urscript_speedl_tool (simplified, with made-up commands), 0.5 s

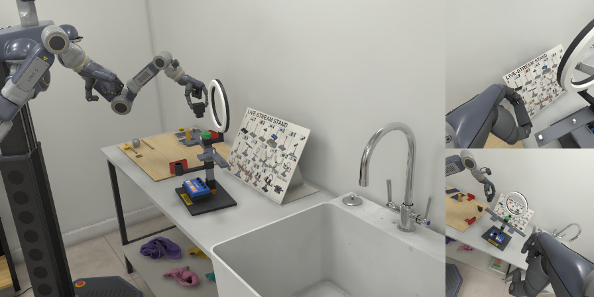R -384 336 1359, -7 98 16, 90 0 43, 23, tips 16 20 107, 17 74 107, 6 43 74, -10 40 66, -22 39 59. L -138 506 1848, 10 94 -33, -95 -1 -33, 41, tips 15 -17 124, 24 -74 125, 7 -73 125, -10 -43 56, -22 -42 51. Base. Camera 828, -3 36 93, 100 8 0

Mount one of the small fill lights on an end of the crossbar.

right: speedl(in_tool([0.005, 0.002, -0.001, 0.00, 0.00, 0.00]), a=5)
right: rq_move(194)
right: set_thumb([0.000, 0.000, 0.000])
right: set_index([0.000, 0.000, 0.000])
right: set_middle([0.000, 0.000, 0.000])
right: set_ring([0.000, 0.000, 0.000])
right: set_little([0.000, 0.000, 0.000])
left: speedl(in_tool([-0.004, -0.001, -0.001, 0.00, 0.00, 0.00]), a=5)
left: rq_move(185)
left: set_thumb([0.000, 0.000, 0.000])
left: set_index([0.000, 0.000, 0.000])
left: set_middle([0.000, 0.000, 0.000])
left: set_ring([0.000, 0.000, 0.000])
left: set_little([0.000, 0.000, 0.000])
set_base([-0.001, -0.068, 0.154])
